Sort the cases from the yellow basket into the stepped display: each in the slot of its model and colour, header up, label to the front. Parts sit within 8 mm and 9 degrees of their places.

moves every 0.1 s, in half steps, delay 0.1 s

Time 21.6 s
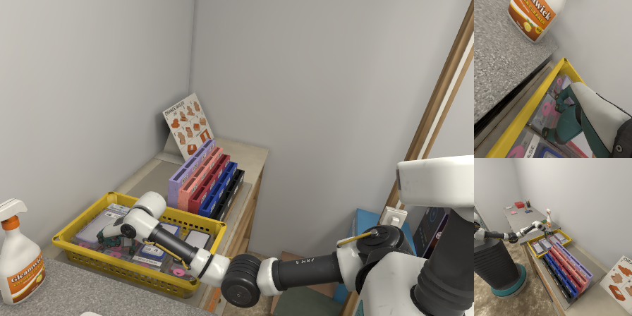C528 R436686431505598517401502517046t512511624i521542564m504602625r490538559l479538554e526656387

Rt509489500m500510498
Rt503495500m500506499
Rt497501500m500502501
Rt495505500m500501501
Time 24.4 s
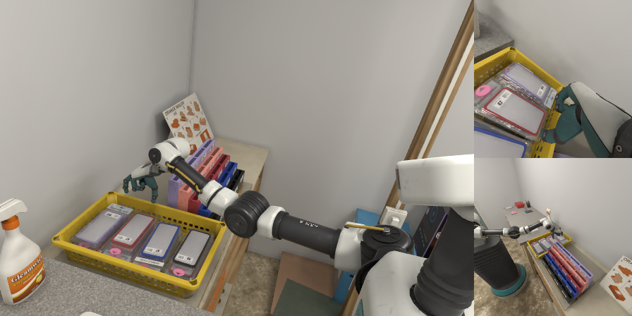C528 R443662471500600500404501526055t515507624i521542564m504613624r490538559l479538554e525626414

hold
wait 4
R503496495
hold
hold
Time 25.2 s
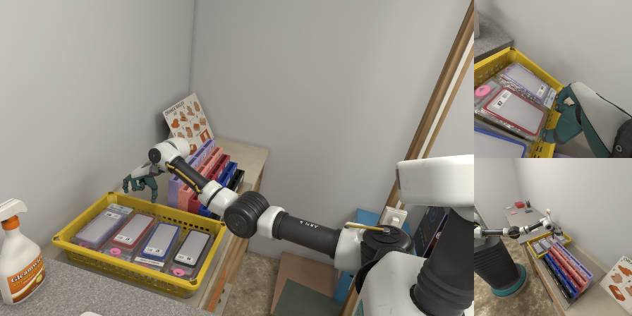C528 R442662471500600500404500526055t515507624i521542564m504613624r490538559l479538554e525626414

R504496496
hold
Rt500502501m500493501
hold
hold
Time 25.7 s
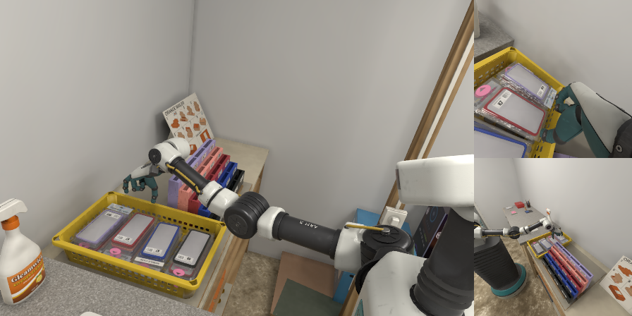C528 R443663470500600500404500526054t515508624i521542564m504612625r490538559l479538554e525627413

hold
hold
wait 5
R499500474
R496504450500498500500
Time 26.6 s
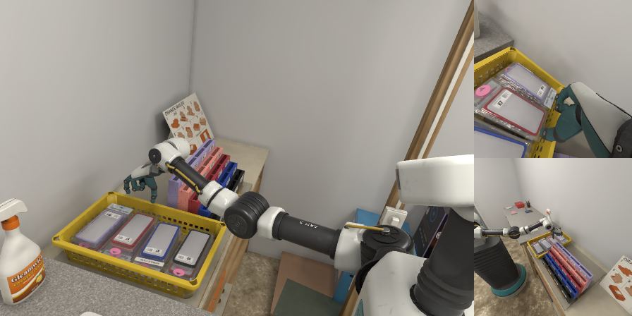C528 R443662470500600500404500526050t515509625i521542564m504607625r490538559l479538554e525627414

R489512421500496500500
R487516407501496501500
R485526396501494501500
R483534391500492500500
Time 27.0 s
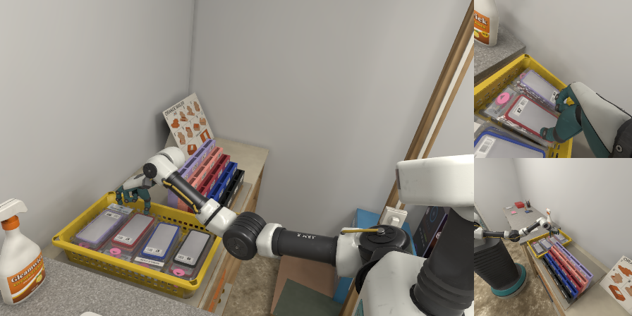C528 R440666455500600501403499524050t515509625i521542564m504607625r490538559l479538554e525639408

R484544399500492500500
R486552413500492500500
R492558437500494500500
R494552463499494501500
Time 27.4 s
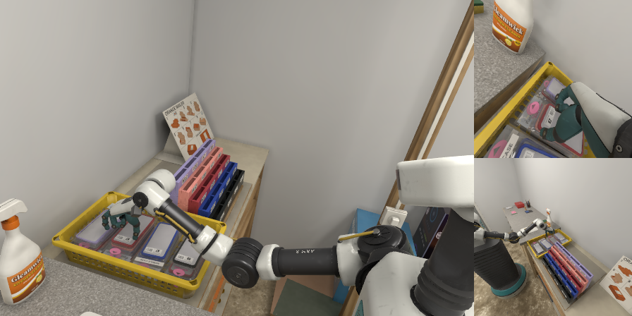C528 R436676436500600501402499519050t515509625i521542564m504607625r490538559l479538554e526651396

R499542484
R500526494
R503514497
R502504496
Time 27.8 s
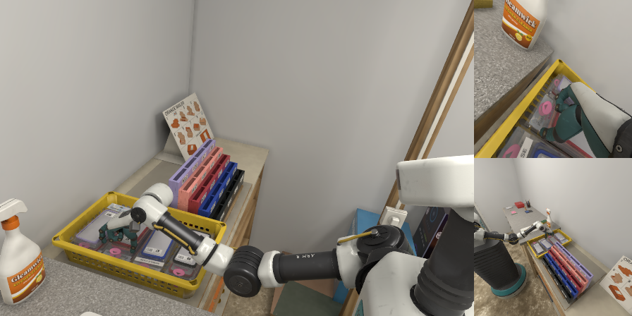C528 R436684433499600500401499517050t515509625i521542564m504607625r490538559l479538554e528655393

R502500496
Rt499500499m500499500
R501498499t499501499
Rm500498500
hold
Rt500511499m500489501
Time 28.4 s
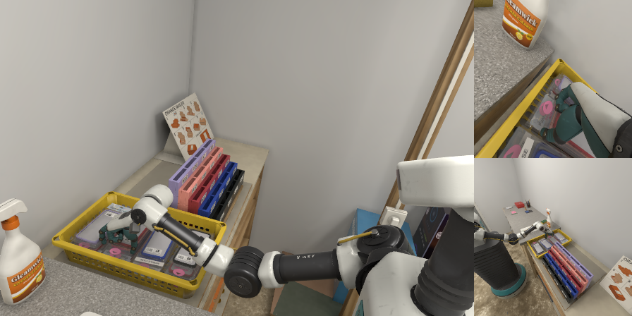C528 R436685433499600500401499517050t515509624i521542564m504606625r490538559l479538554e528655393

Rt500516499
Rt500517499
Rt501513500
Rt501510501
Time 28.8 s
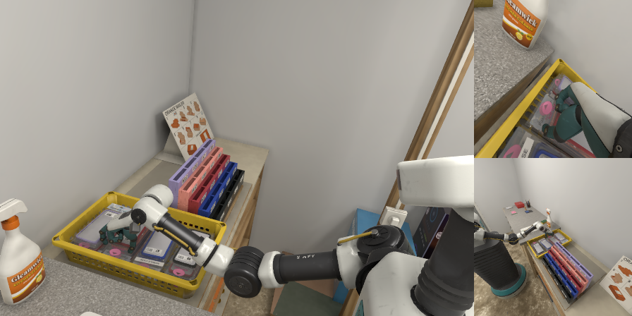C528 R436685433499600500401499517040t515517624i521542564m504603625r490538559l479538554e528655393

Rt501507501
Rt501503501
hold
hold
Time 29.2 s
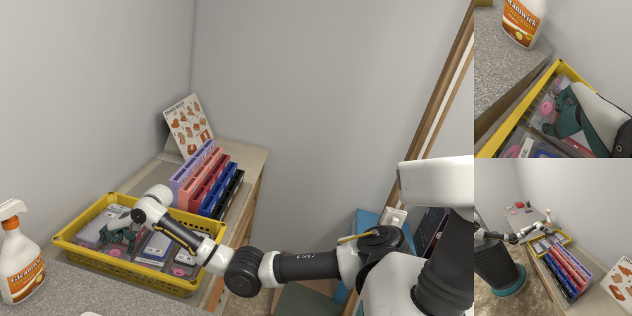C528 R436685433499600500401499517040t515518626i521542564m504602626r490538559l479538554e528655393

hold
Rt499495497m500491500
Rt499497497
Rt499498496m500491500
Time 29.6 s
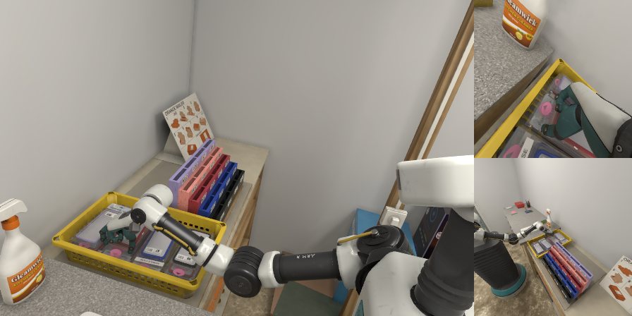C528 R436685433499600500401499517042t515514625i521542564m504599626r490538559l479538554e528655393

Rt500504497
Rt500504499
Rt500507501
hold
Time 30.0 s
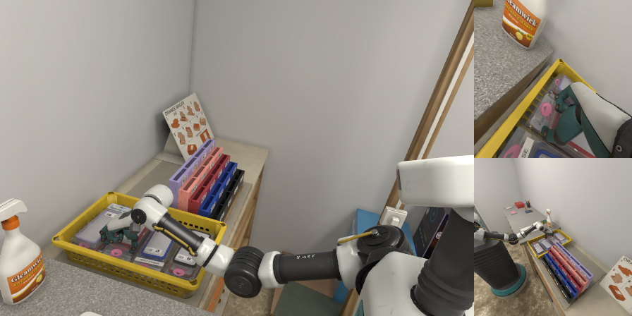C528 R436685433499600500401499517043t515512622i521542564m504598625r490538559l479538554e528655393

hold
hold
hold
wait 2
R501498499
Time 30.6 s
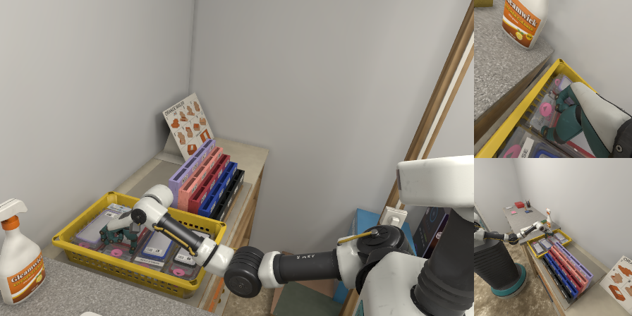C528 R436685433499600500401499517043t515512624i521542564m504598625r490538559l479538554e528655393

R500498500
hold
hold
hold
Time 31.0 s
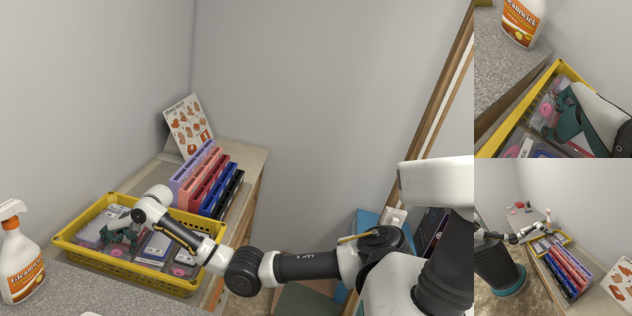C528 R436685433499600500401499517043t515512624i521542564m504598625r490538559l479538554e528655393

R503490497497500500500
R502482496491500502500
R499470493484502503500
R498464489480502505500t500503501
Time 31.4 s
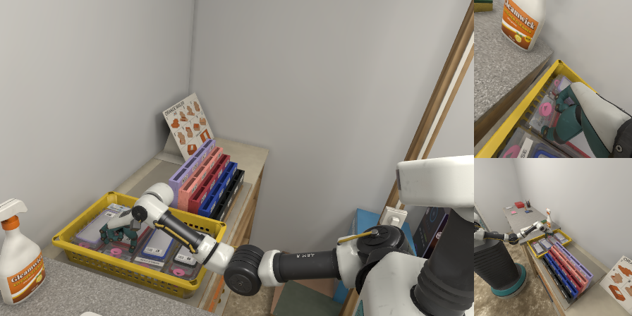C528 R436683433498600496401499517038t515515624i521542564m504595626r490538559l479538554e528655394

R494462478481502506500t500498501
R493470471483500505500
R494482476
hold
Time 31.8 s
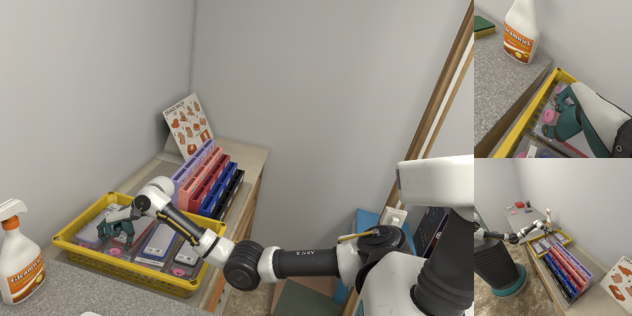C528 R434677429495599484402498518037t515515625i521542564m504592626r490538559l479538554e527653396

hold
hold
Rt500493500m500511500
hold
R502496496m500511499
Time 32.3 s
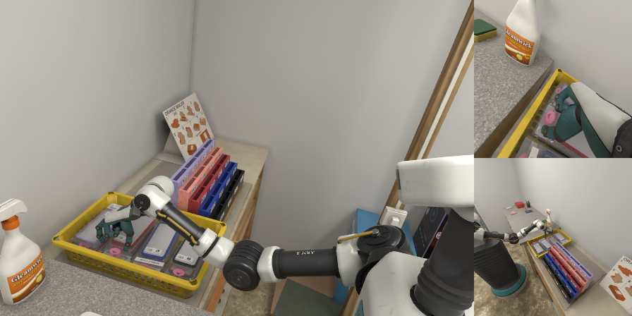C528 R434677428495598483402498518043t515512625i521542564m504597626r490538559l479538554e527653396

Rm500510499
Rm500509499
hold
Rm500504500
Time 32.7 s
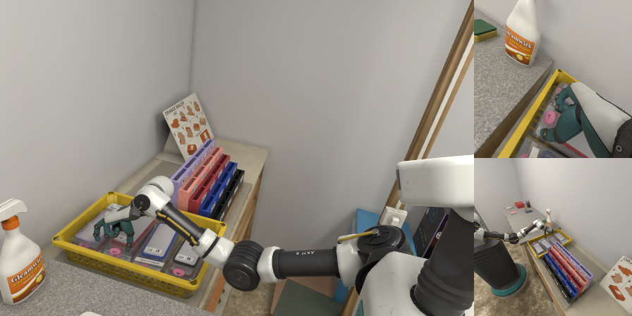C528 R434677428495598483402498518053t515508625i521542564m504610625r490538559l479538554e527653396

Rm500502500
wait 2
R501480499
R501464499
R501446499
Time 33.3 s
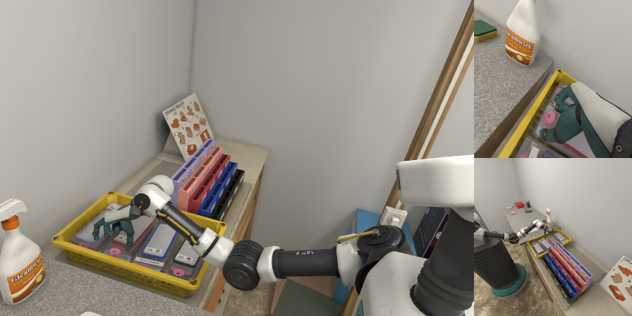C528 R434675428495598483402498518054t515508625i521542564m503613625r490538559l479538554e527652396

R503446503
R508458533504502499500
R516474566509504498500
R522484590510506496500
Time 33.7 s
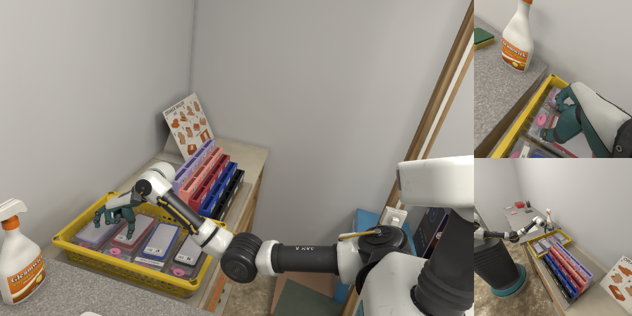C528 R435667432495599485402498519054t515508625i521542564m504613625r490538559l479538554e525648398

R523484598510506496500
R521484599512506495500
R520484595513506496500
R519484587513506496500
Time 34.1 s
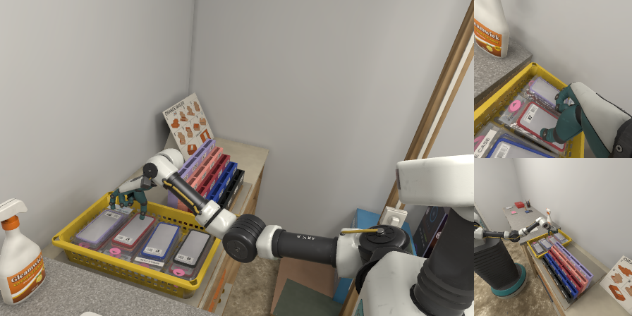C528 R439664453498600492403500522054t515508625i521542564m504613625r490538559l479538554e526640407

R520486579510506496500
R516488560509504498500
R512490543507504499500
R506492522
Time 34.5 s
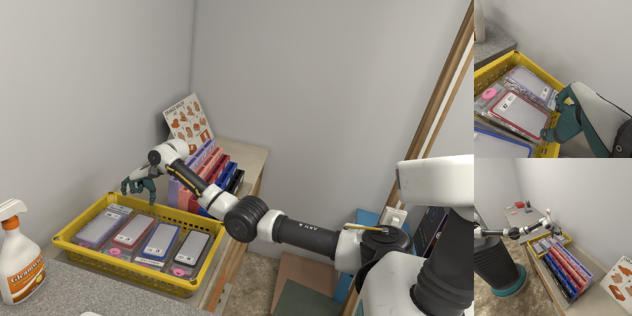C528 R442663469500600499403500526054t515508625i521542564m504613625r490538559l479538554e525629413

R503494506
hold
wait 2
R504496496
Rt500502500m500494501
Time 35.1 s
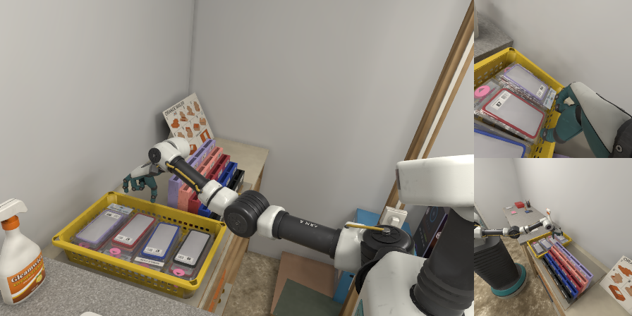C528 R442662471500600500404500526054t515508625i521542564m504613625r490538559l479538554e525626414

hold
Rt500501500
hold
hold
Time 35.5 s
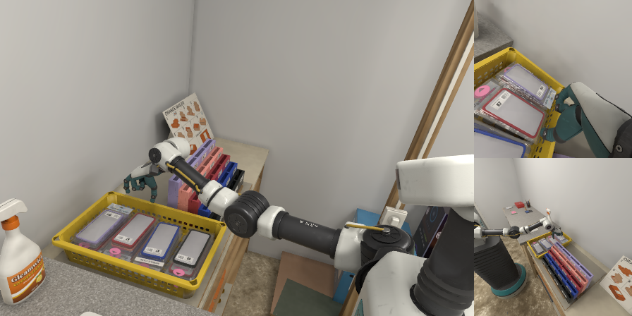C528 R442662471500600500404500526050t515509625i521542564m504607626r490538559l479538554e525626414

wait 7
R505494493
hold
hold
hold
R500500476
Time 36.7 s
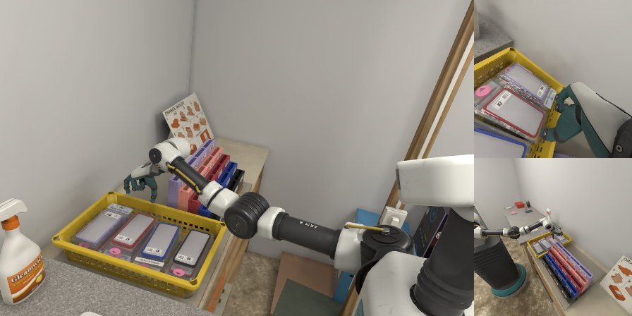C528 R443662471500600500404500527050t515509625i521542564m504607626r490538559l479538554e525627414

R494504452500498500500
R490512423
R487514407500496500500
R486526394500496500500
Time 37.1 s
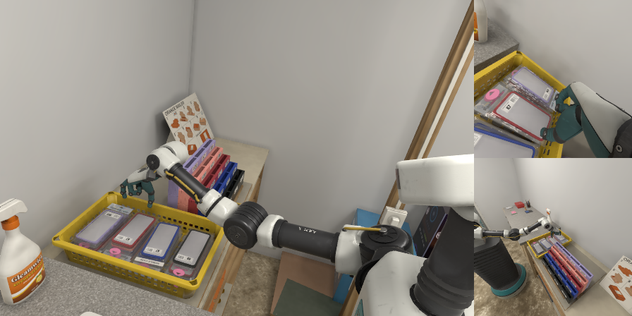C528 R441664463500600500403500526050t515509625i521542564m504607626r490538559l479538554e525635410

R484534389500494500500
R485546396500494500500
R485552411500494500500
R491556439500496500500
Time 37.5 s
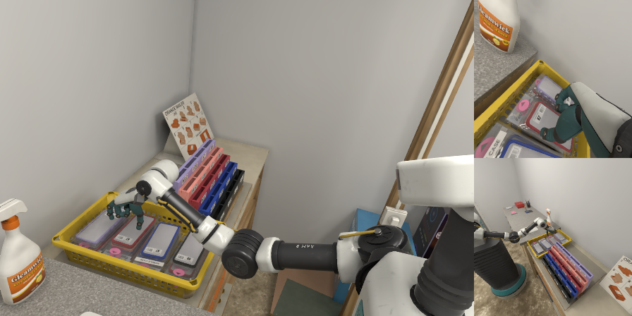C528 R438671442500600500402500522050t515509625i521542564m504607626r490538559l479538554e526649399

R496554463500496500500
R501542486
R502528493
R500512497
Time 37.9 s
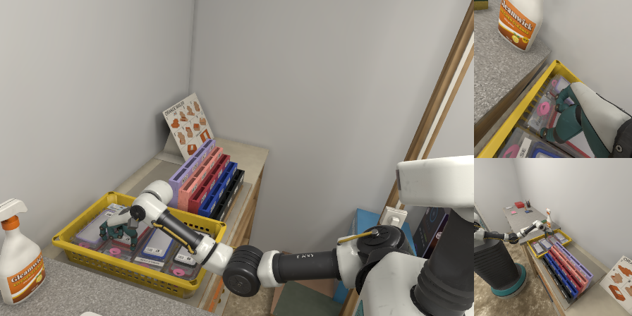C528 R436682433500600500402500520050t515509625i521542564m504607626r490538559l479538554e527655393

R500504497
Rm501499499
hold
R503498497m501499499
